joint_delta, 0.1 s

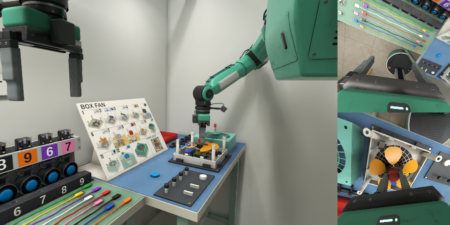R joints 30 80 -70 122 59 -63 -148, 352 -408 93, -1 0 -100, -28 96 0, 31. L joints 67 48 -64 113 79 -103 61, 529 228 322, 0 0 -100, 0 -100 0, 110. Torso joints 792. Base. Camera 228 511 336, 29 -95 -13, -96 -30 1

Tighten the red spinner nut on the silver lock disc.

R482500520500501499755469 B500500500
